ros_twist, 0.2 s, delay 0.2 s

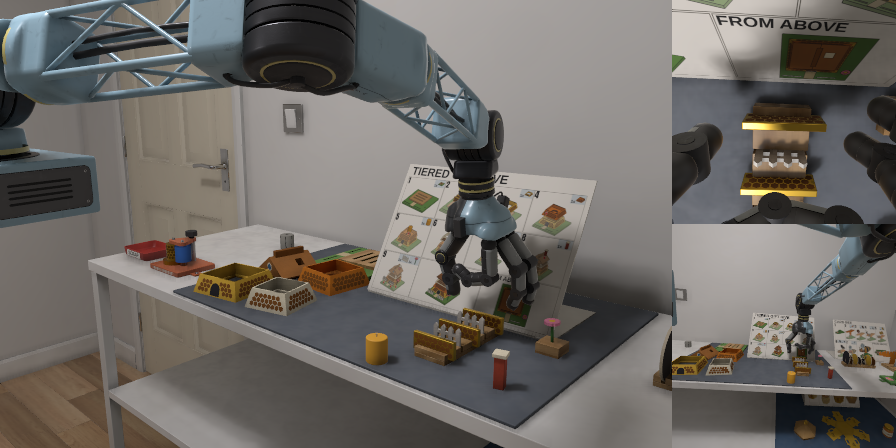R 703 -436 87, 13 -3 -99, -5 -100 2, 95, tips 0 -60 176, 30 71 178, 0 58 178, -30 -25 119. Camera -246 -942 443, 73 65 -22, 66 -75 -2

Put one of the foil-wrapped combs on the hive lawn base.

twist: {linear: {x: -0.001, y: -0.003, z: -0.021}, angular: {x: 0.00, y: 0.00, z: 0.00}}
gripper: {position: 0.095}
thumb: {thumb_x: 0.000, thumb_y: 0.000, thumb_z: 0.000}
index: {index_x: 0.000, index_y: 0.000, index_z: 0.000}
middle: {middle_x: 0.000, middle_y: 0.000, middle_z: 0.000}
ring: {ring_x: 0.000, ring_y: 0.000, ring_z: 0.000}
